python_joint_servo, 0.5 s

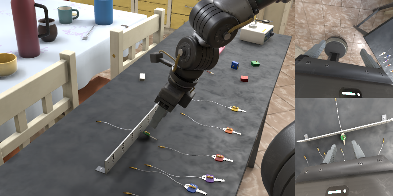R joints -42 109 9 90 -41 -4 143, 463 -696 875, 30 -24 -92, -62 -79 0, 48. L joints 127 -19 -135 72 -41 49 -171, 547 -67 1031, 0 0 -100, 0 -100 0, 110. Torso joints 701. Camera 678 30 1365, -21 -84 -50, -97 22 4
right.servo_j([-0.729, 1.904, 0.152, 1.577, -0.721, -0.073, 2.489])
right.gripper.move(0.048)
left.servo_j([2.219, -0.329, -2.351, 1.263, -0.718, 0.859, -2.982])
left.gripper.move(0.110)
torso.move(0.701)

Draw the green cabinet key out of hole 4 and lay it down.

right.servo_j([-1.023, 1.963, 0.248, 1.435, -0.540, -0.028, 2.512])
right.gripper.move(0.045)
left.servo_j([2.220, -0.328, -2.349, 1.265, -0.718, 0.857, -2.981])
